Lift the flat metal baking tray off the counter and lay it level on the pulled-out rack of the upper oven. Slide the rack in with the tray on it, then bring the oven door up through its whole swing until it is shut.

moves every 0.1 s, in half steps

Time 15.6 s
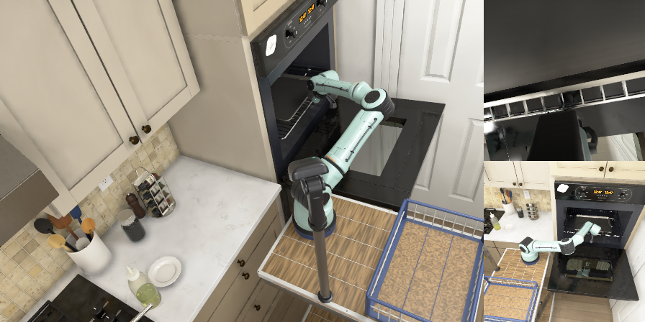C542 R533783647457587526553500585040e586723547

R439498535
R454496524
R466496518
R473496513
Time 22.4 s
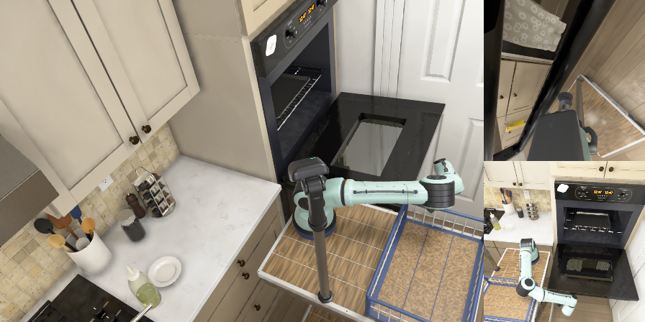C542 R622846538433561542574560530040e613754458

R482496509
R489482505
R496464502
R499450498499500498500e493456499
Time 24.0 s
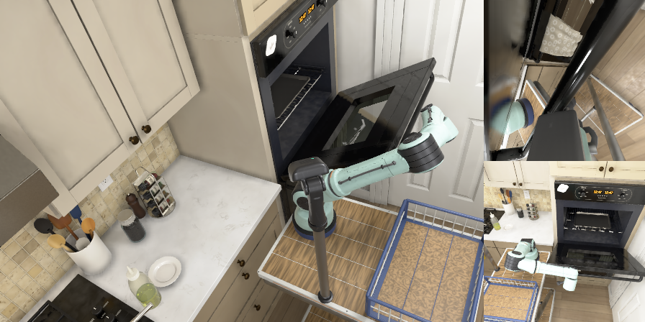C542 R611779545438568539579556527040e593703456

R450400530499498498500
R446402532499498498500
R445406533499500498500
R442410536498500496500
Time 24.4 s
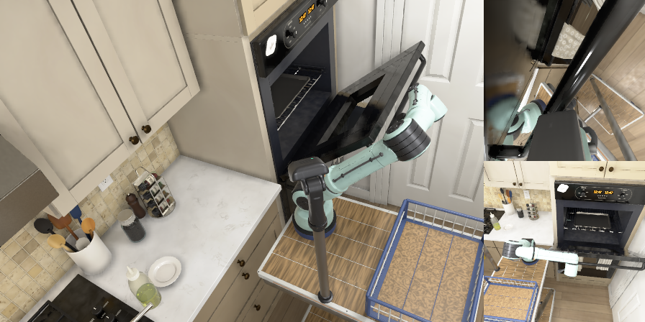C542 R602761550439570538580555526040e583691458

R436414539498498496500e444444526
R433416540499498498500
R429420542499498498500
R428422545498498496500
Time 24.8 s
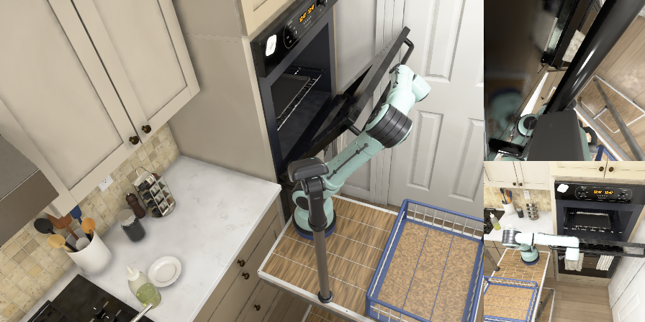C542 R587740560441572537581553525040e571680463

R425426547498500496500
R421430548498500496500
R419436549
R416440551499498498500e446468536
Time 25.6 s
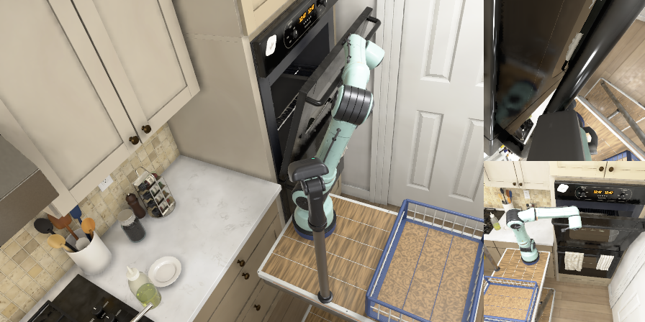C542 R553714580445576535584550524040e548666477

R415466553
R421474548499498498500
R433482540499498498500
R444486535
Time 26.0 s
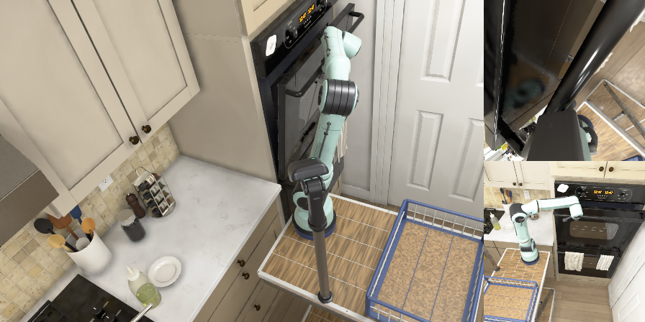C542 R537708590447578533585548523040e540663484

R454490528499500498500
R461494525
R471496518
R477496513
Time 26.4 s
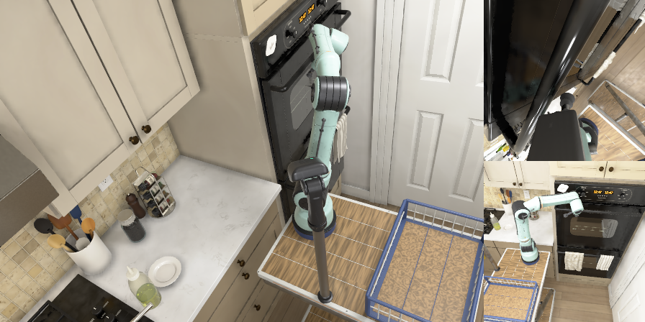C542 R529707596448579533585547523040e536662488

R480494509
R482494509500500500500e485498511
R484494508
R484496508
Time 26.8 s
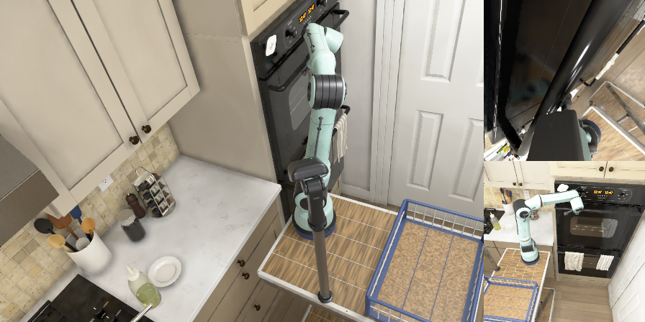C542 R525706599448579533585547523040e533662491

R491496504500500500500
hold
R499496498
hold
R501498497
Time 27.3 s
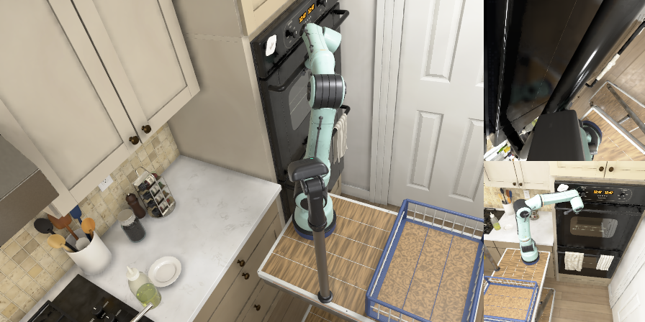C542 R524706599447579533585547523040e533662491

R509508491
R523520483
R545526470
R563526459
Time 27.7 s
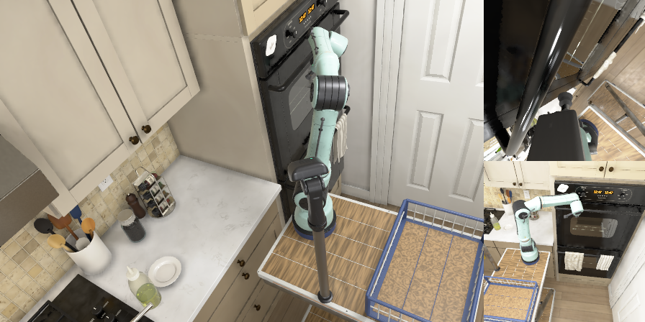C542 R531710595448579533585547523040e535662489

R575522449
R583514446
R581508446
R573506453
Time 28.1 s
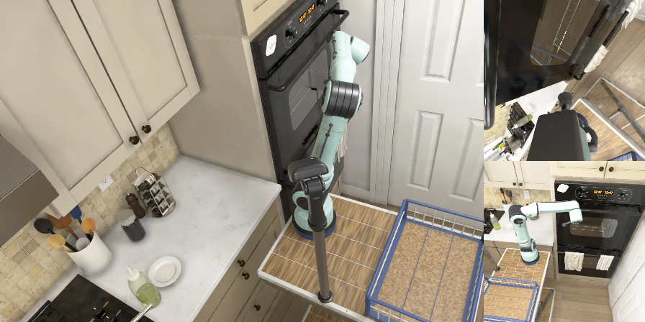C542 R548714584447579533585547523040e543664481

R554504464
R535502475
R518500487
hold
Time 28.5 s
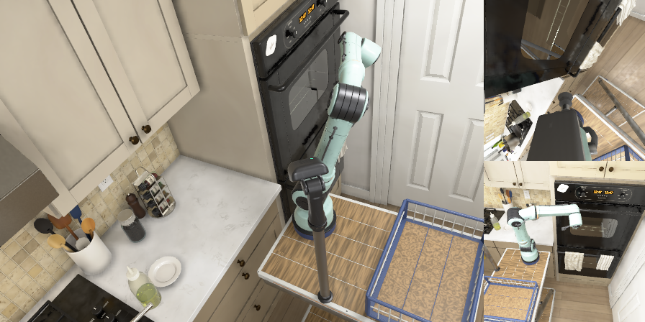C542 R555714580448579532585547523040e546665477

hold
hold
hold
hold
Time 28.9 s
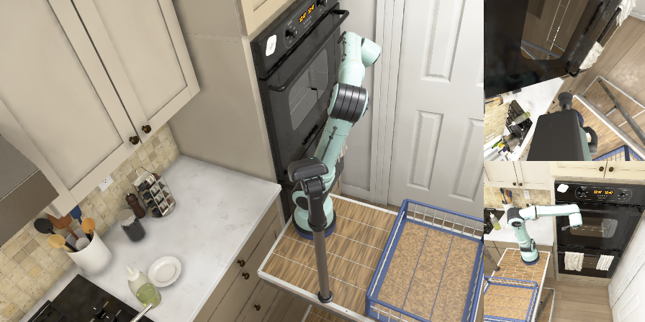C542 R554714580448579532585547523040e546665477

hold
hold
hold
hold
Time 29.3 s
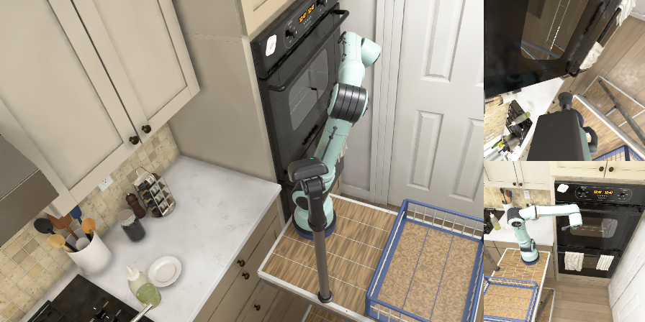C542 R554714580448579532585547523040e546665477

done
